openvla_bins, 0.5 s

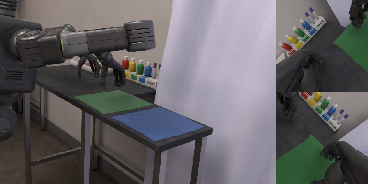R -120 -31 1427, -7 95 29, 60 -19 77, 70, tips 15 4 124, 21 89 125, 4 90 125, -12 90 122, -28 90 109. L -238 -79 1564, -7 96 29, -87 8 -48, 70, tips 15 -4 124, 21 -89 125, 4 -89 126, -12 -90 122, -27 -91 109. Base. Camera 445, 7 -96 -28

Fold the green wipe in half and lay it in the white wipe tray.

128 128 128 128 128 128 187 128 128 128 128 128 128 128 128 128 128 128 128 128 128 128 128 128 128 128 128 128 187 128 128 128 128 128 128 128 128 128 128 128 128 128 128 128 123 50 128
